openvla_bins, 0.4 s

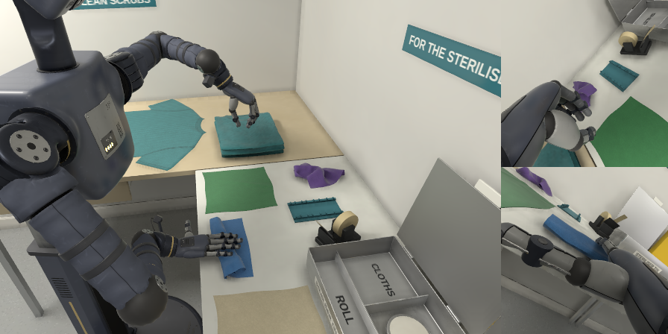R -116 280 1037, 48 65 59, 86 -48 -18, 96, tips 123 11 37, 27 143 96, 5 156 99, -17 147 95, -40 126 82. L -23 -143 1088, 1 83 56, -100 -4 9, 17, tips 15 -31 124, 21 -62 125, 4 -63 125, -13 -63 121, -27 -65 109. Base. Camera 1611, -1 -83 -56

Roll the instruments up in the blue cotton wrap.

132 126 127 128 131 124 255 128 128 128 128 128 128 128 128 128 128 127 129 129 127 129 128 128 128 128 128 128 44 128 128 128 128 128 128 128 128 128 128 128 128 128 128 128 128 128 128
